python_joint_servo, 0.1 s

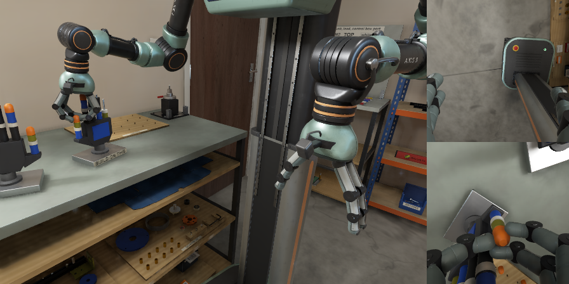R joints -9 31 114 22 -99 38, 385 -382 993, 8 -14 -99, 88 -45 14, 1, tips 0 -11 129, 12 16 134, -12 -2 128. L joints -53 15 141 9 -88 102, 151 261 974, 0 0 -100, 0 -100 0, 126, tips 0 75 145, 12 -74 147, -12 -74 147. Torso joints 913. Base. Camera 542 446 1226, -60 -72 -36, -78 63 4
right.servo_j([-0.161, 0.536, 1.998, 0.383, -1.725, 0.668])
right.gripper.move(0.001)
right.move_thumb(0.000, -0.011, 0.129)
right.move_index(0.012, 0.016, 0.134)
right.move_middle(-0.012, -0.002, 0.128)
left.servo_j([-0.916, 0.262, 2.464, 0.158, -1.533, 1.774])
left.gripper.move(0.126)
left.move_thumb(0.000, 0.075, 0.145)
left.move_index(0.012, -0.074, 0.147)
left.move_middle(-0.012, -0.074, 0.147)
torso.move(0.913)
base.move(0.000, 0.000, 0.000)

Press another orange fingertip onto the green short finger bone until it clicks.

right.servo_j([-0.158, 0.534, 1.999, 0.383, -1.729, 0.668])
right.gripper.move(0.006)
right.move_thumb(0.000, -0.014, 0.129)
right.move_index(0.012, 0.019, 0.134)
right.move_middle(-0.012, 0.001, 0.128)
left.servo_j([-0.916, 0.264, 2.463, 0.160, -1.532, 1.775])
